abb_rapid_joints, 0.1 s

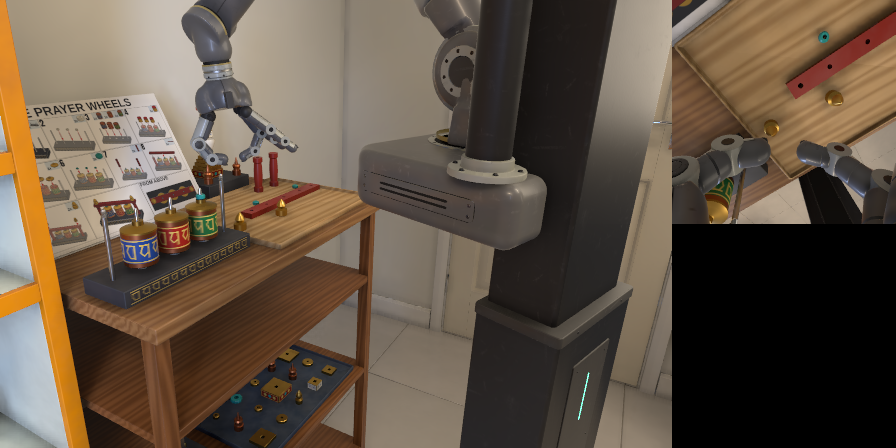R joints -4 33 16 101 -34 62 119, 578 124 147, -5 -11 -99, -28 -95 12, 23, tips 0 -25 158, 30 121 160, 0 22 160, -30 125 157. Torso joints 832. Base. Camera -381 669 396, 71 -62 -34, -65 -76 2
MoveAbsJ [-4.0,33.4,15.9,101.0,-34.5,61.7,119.0], vmax, fine, tool0;
g_MoveTo 23.4;
Set_thumb [0.0,-24.6,158.0];
Set_index [30.3,121.4,159.9];
Set_middle [0.0,22.1,160.3];
Set_ring [-30.3,124.9,156.8];
Set_torso [832.3];
Set_base [0.0,0.0,0.0];

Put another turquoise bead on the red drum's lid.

MoveAbsJ [-1.3,38.0,14.3,97.3,-36.3,59.5,112.6], vmax, fine, tool0;
g_MoveTo 23.5;
Set_thumb [0.0,-24.8,158.0];
Set_index [30.3,125.9,155.5];
Set_middle [0.0,22.2,160.3];
Set_ring [-30.3,124.7,157.4];
